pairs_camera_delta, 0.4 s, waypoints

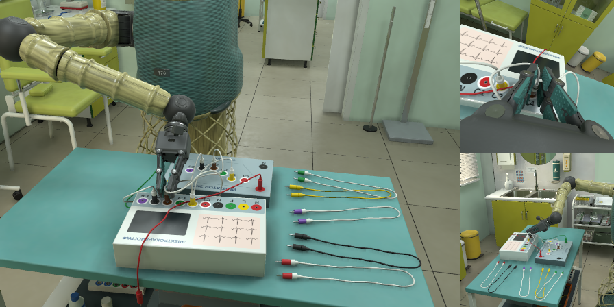R -155 82 981, -8 86 -50, -100 -5 7, 12. Camera 664, 2 -88 -48

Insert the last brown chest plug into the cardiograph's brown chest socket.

position x=-1 y=+11 z=+4 rotation rx=+0.8 ry=+0.0 rz=+0.0 grip=-12
